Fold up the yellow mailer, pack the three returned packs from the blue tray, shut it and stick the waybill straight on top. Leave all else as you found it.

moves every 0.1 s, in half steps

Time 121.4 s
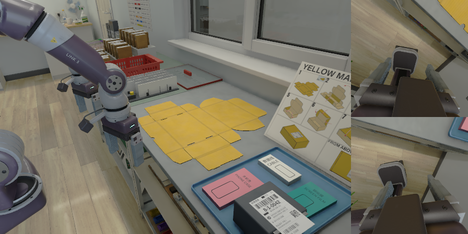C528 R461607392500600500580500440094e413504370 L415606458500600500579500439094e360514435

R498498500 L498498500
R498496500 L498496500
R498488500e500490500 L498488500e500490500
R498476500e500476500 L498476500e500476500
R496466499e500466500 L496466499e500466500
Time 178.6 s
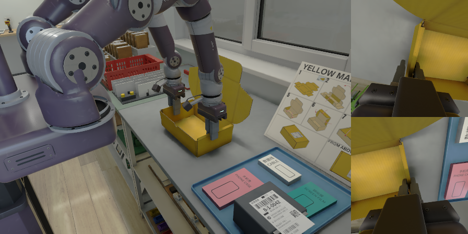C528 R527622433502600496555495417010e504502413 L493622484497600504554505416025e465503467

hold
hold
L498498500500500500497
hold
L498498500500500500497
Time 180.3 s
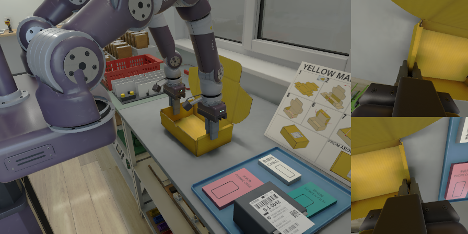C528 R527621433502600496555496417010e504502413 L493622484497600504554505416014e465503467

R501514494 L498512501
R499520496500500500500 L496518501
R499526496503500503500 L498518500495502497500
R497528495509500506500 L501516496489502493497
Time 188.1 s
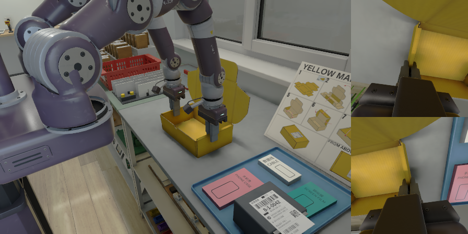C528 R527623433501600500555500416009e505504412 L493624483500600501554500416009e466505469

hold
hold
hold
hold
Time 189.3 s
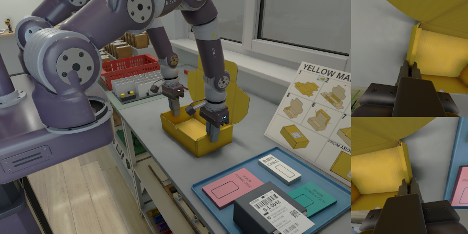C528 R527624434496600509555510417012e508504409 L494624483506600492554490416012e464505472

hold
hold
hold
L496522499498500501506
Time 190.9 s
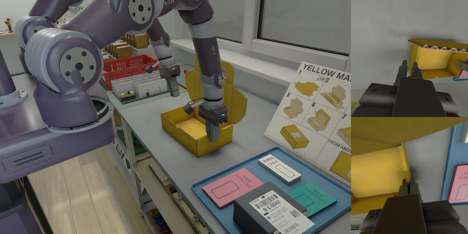C528 R527624433501600500555500416010e506504412 L495608498522596481544473415004e453495480

L529490592486512472500
L550494581486512472495
L570502559487512470500
L581506532487512470500
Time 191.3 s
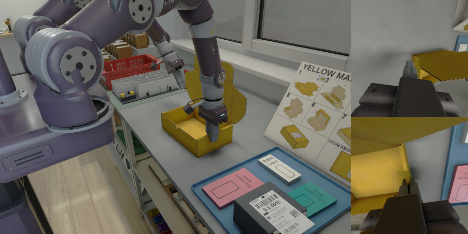C528 R527624433501600500555500416010e506504412 L504607512537588470531458415000e450508493

L574504485487512470500
L549502444488510472500
L499500432497504479500
L453500439506498485500
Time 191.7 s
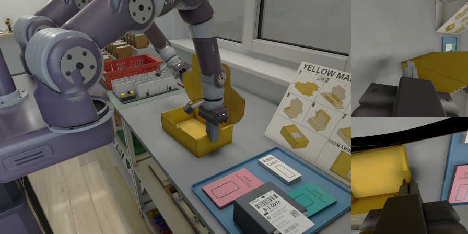C528 R527624433501600500555500416010e506504412 L511607504552577462516448416000e451514492

L446500445511494488500
Re501516502 L466500446515494491500e487452470
L489502444518494492500e500462461
L505502439520492493500
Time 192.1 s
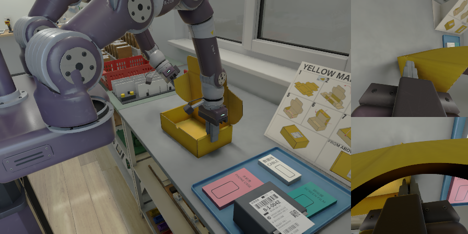C528 R527624433500600500556500417010e506504412 L505607495559576473517456412000e447503486

L516500444522492493500
L527500451522494495500
L540502456519496497500
R499518498 L554502466519496497500
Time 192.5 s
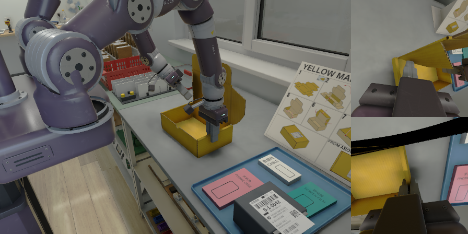C528 R527624433501600500555500417010e506504411 L511607485564577491522472407000e448501474

L562500483517496498500
R499516498 L561500495513496499500
R499508498 L541498502
R497500497500500500522 L511498497502500500500
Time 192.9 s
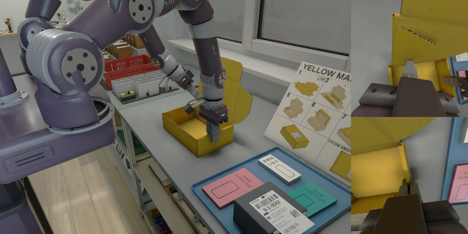C528 R527624433501600500554500416010e505504412 L521608485564577499524479405000e452504467

R497498497 L474498471495498511500
R497490497500496500500 L444500443488494524500
R499454496502496500500 L437506429483492529500
R505422495506496501500 L447520425482492531500
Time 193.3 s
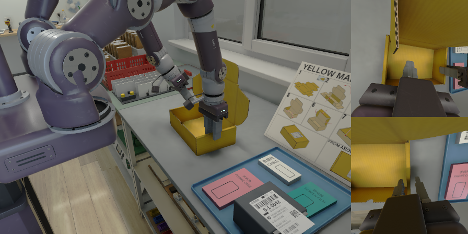C528 R527617433501600501555501417032e505500410 L510609473551586494532475409000e452497464

R532426485517494504500 L473544427482492531500
R564448475529490507484 L500564434482492533500
R586470468533488508500 L521572441482492533500
R596482470535488507475 L530572448482492531500
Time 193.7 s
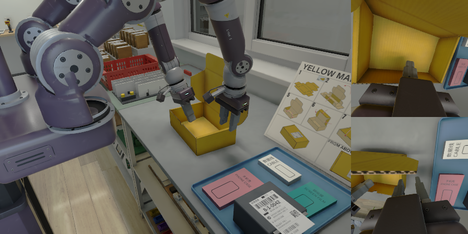C528 R542607428495598521561520423032e511492397 L511622460529594485544472415000e467502461

R594490486538486505500 L528566453483492529500
R590492510538486505468 L520558462483492527500
R579496538536486505500 L509544482490494516500
R561502561536488505500 L501532496
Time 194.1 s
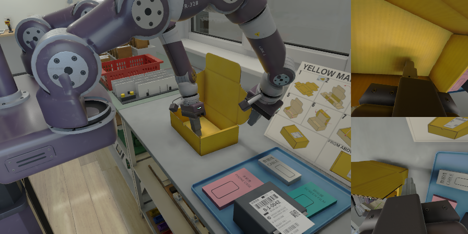C528 R561606432487588546566542438000e522504387 L515634453515596477553473420000e476515459

R515504572538488505500 L498522500
R469502566536488505500 L496516499
R435500523525494498500 L495512497500500500500
R422500481511502490500 L493512496
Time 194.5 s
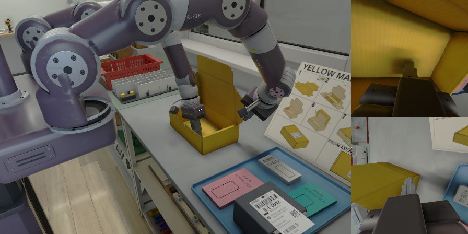C528 R554607440483576562569554452000e524511387 L515636454515596477552473419000e477517459

R424500473504506484500
R435500490502506482500
R440500510501506478500
R444500525500508473500
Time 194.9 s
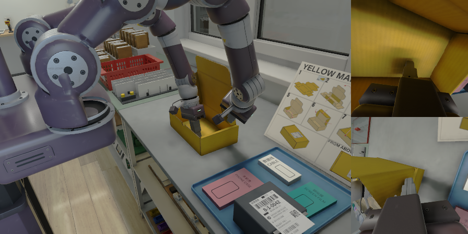C528 R542607439500576565574544449000e517501388 L515636453515596477552472419000e477518459

R452502533497508472500
R464502538494506476500
R478500548495506480500
R492500558495506480500
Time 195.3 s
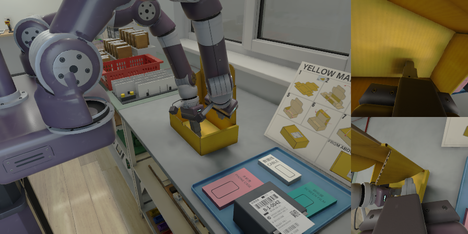C528 R537607447518576562577529443000e507499395 L515636453515596477552472419000e477518459

R508500560494504484500
R517500556495502488500
R514498534498502493500
R505498514
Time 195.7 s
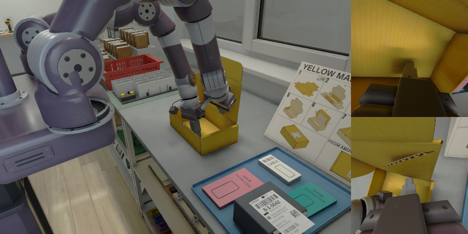C528 R540607456525577559577521440000e502501401 L515636453515596477552472420000e477518459

hold
hold
R512498503500504498500 L498512500
R524498502500510498500 L498514500
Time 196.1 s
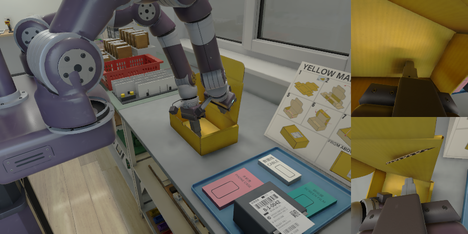C528 R542607456527577558576520438000e502501402 L515636453515596477552472420000e477518459

R531498500500514500500
R529500499500514500500
R518500500
R501500496500504502500
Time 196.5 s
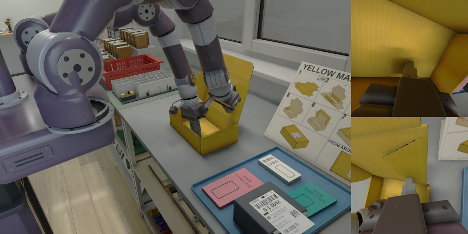C528 R546607456531577556571521433000e503502402 L515636453515596477552472420000e477518459

R465496483494500509500
R428492468486498515500 L498512500
R407490458481496518500 L498498500
R409490451481494520510 L495478503
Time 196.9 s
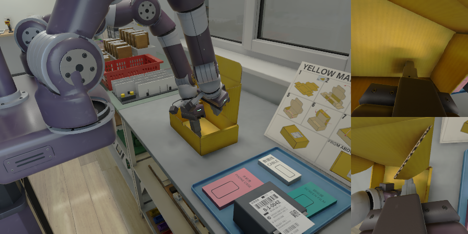C528 R532605449521585549570522432000e498495401 L514635453515596477553472420000e477518459

R436488433482494522508 L486444515502502500500
R468484414482496522527 L476414529502504500500
R503486406480496522500 L468404535502504500500
R528488406480496522531 L463408542500504500500
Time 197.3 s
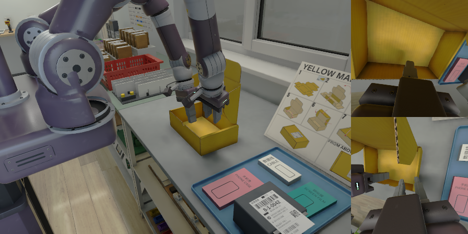C528 R527602434508592539569523431027e502485396 L511620459515596478551473418000e472503461

R536496404481496520500 L456424553500504502500
R533500399482500516521 L449438565501504502513
R524506397479508509500 L442456574501504502500
R512512396476514504520 L438470582501504502534
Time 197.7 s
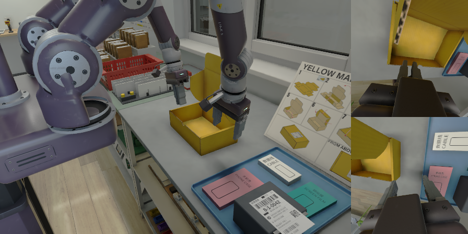C528 R536602411498597525564520426084e511483386 L499606474514596478549474417028e463490470

R503520396477516500500 L441476588501506502500
R501526397477516500505 L450478593501504502528
R497538404475518500500 L458478595501504502500
R498548417475518500500 L466478595501504502527
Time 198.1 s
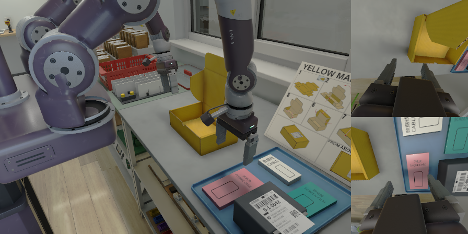C528 R537608393499599511556509417094e516484379 L490602491513597478546474415068e454488481

R497564446480514499500 L469480589501504502500
R496570476486510499500 L474484578504504501500
R493546494 L484490548
R495516497
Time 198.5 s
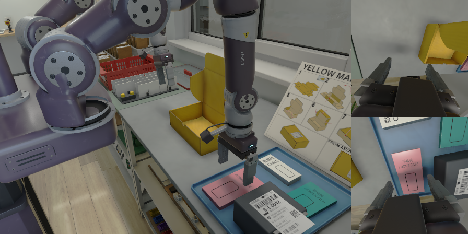C528 R537620386500600501549501413094e521495380 L486599507511597478544475414094e449489488

hold
hold
hold
hold
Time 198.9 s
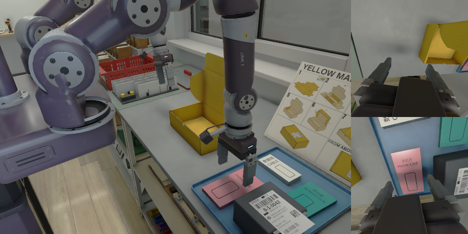C528 R537620385500600501549500413094e521495380 L486599507511597479544476414094e449489488

hold
R496498499 L498498500
hold
hold
hold
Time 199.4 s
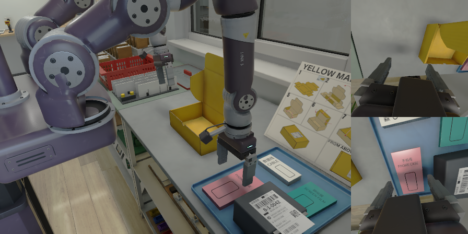C528 R536620385500600501549500413094e521495380 L486599507511597479544476414094e449489488

R497526497498502500500
R497552495
R499558496500500500500
R499550498
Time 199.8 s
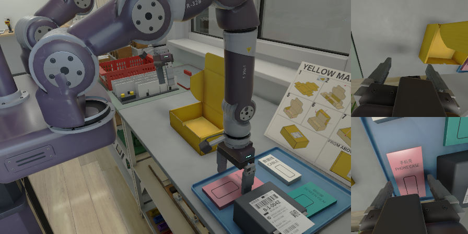C528 R536629385500600500548500412094e524503381 L486599507511597479544476414094e449489488

R498534500
R498520500
hold
hold
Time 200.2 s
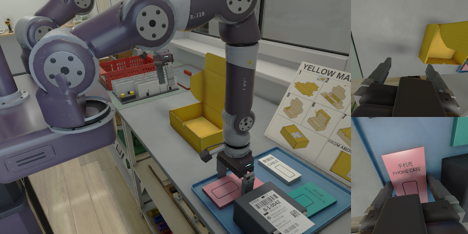C528 R536634385500600500549500413094e526508382 L486599507511597479544476414094e449489488

hold
R498500500500500500484
hold
hold
hold
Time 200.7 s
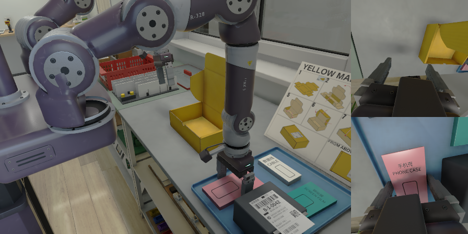C528 R536634385500600500549500413094e526508382 L486599507511597479544476414094e449489488

hold
hold
hold
hold
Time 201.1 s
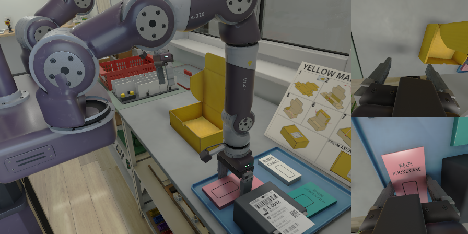C528 R536634385500600500549500413084e526508382 L486599507511597479544476414094e449489488

R498480501500500500492
R497448505
R494420509
R491400510
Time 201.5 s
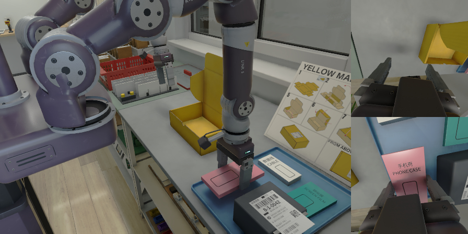C528 R535622386501600500548500413083e523499382 L486599507511597479544476414094e449489488

R494398509500492500500
R494406507500476500500
R489430518500466502500
R478456540500462502500
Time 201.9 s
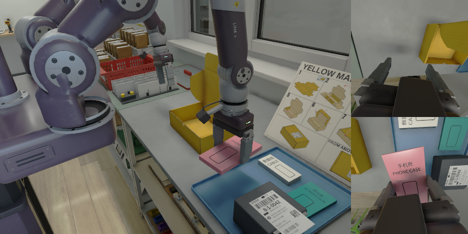C528 R534605390501600500563499423083e513482381 L486599507511597479544476414094e449489488

R467484558500460502500
R461506566500460500500
R462516571502462500500
R462518571502460500500
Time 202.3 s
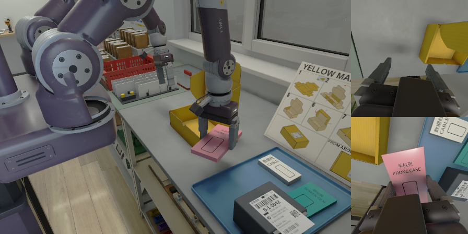C528 R526606404500600499583499444083e508482392 L486599507511597479544476414094e449489488

R462516571502460500500
R461510573502462500500
R463506573502462500500
R463502573502460500500
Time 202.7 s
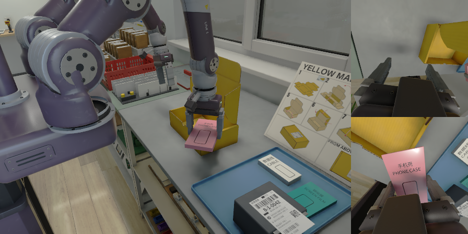C528 R518609420500600499595500470083e502485403 L486599507511597479544476414094e449489488

R465500574502460500500
R465498576502460500500
R467500576502462500500
R473502576500462500500
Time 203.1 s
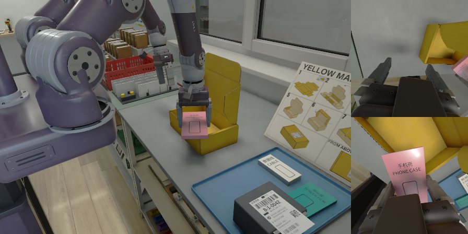C528 R511609436500600499600500499083e495487413 L486599507511597479544476414094e449489488

R484504579500460500500
R501506579502460500500
R519510573504462501500
R533512566502462500500
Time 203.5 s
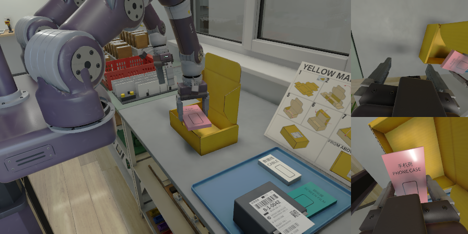C528 R512611453500600499596500528083e491494420 L486599507511597479544476414094e449489488

R539514557502464500500
R539512551502470499500
R530508536502480499500
R516504516502490499500
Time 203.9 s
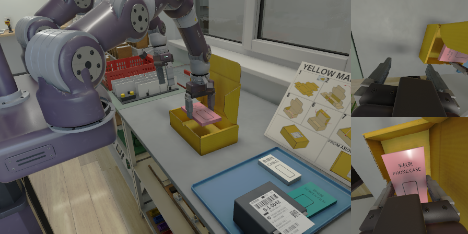C528 R519613462500600499589500546083e494504423 L486599507511597479544476414094e449489488

hold
hold
hold
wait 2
R501496496
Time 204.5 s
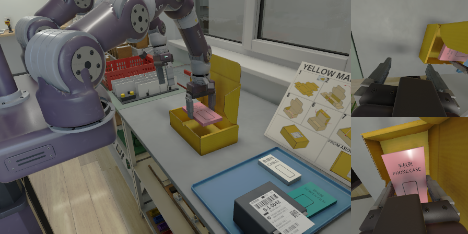C528 R520613463500600500589500546083e494505423 L486599507511597479544476414094e449489488

hold
hold
hold
R499534498
R499572498
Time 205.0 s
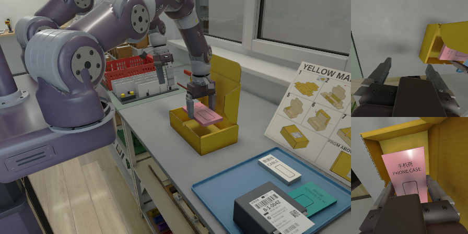C528 R520616462500600500589500546083e494507423 L485599507511597479544476414094e449489488

R499588498
R499582498
R499558498
R500532498
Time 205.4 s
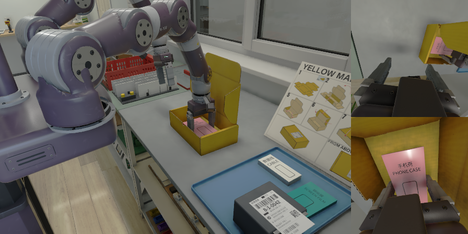C528 R520633462500600500589500546083e496521426 L486599507511597479544476414094e449489488

R499512496
R499502496500500500511
hold
hold
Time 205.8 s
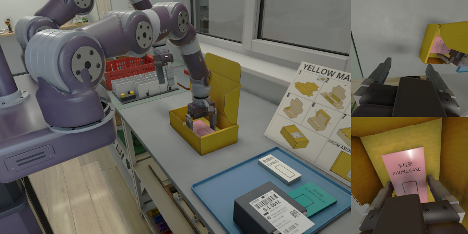C528 R520634462500600500589500546094e496523426 L486599507511597479544476414094e448489488

hold
R499492498
R497458497
R495420497
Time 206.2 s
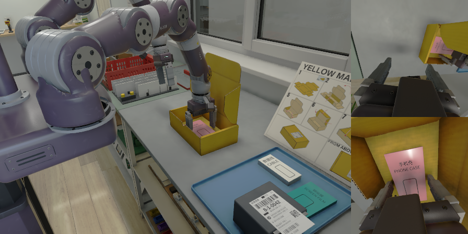C528 R520629462500600500589500546094e496520425 L486599507511597479544476414094e449489488

R491400494
R487404486
R475420467
R461442443500502502500
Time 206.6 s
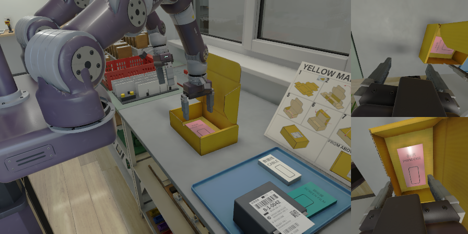C528 R517612459501600500589499546094e493500422 L486599507511597479544476414094e449489488

R457468423500512502500
R464490413498524500500
R486500406498532500500
R510500403498536501500
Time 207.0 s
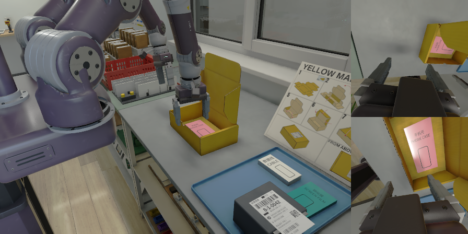C528 R511609440501600501596499529094e492489416 L485599507511597479544476414094e449489488

R527500402500538502500
R536498406500536502500
R539498409498536500500
R543498410498538500500
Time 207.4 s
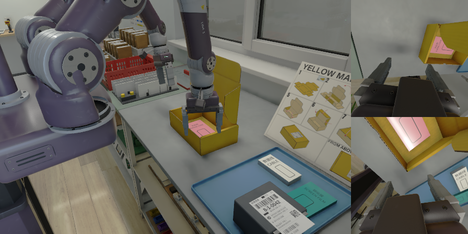C528 R518609420500600500600500501094e500486405 L486599507511597479544476414094e449489488

R550496414498536500500
R561492420498536500500
R569492431498538500500
R578490437500538500500
